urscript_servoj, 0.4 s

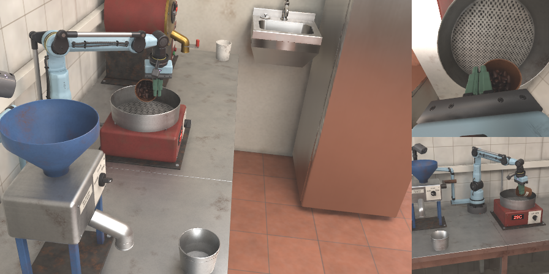R joints -40 1 97 9 87 -64, 258 262 219, -5 15 -99, -97 -24 1, 5. Camera 508 -1163 890, -3 86 -51, 99 8 8
servoj([-0.7049, 0.0227, 1.6887, 0.1508, 1.5115, -1.1162])
rq_move(242)

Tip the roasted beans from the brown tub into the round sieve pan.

servoj([-0.4974, -0.0755, 1.8013, 0.4615, 1.4571, -1.3499])
rq_move(255)
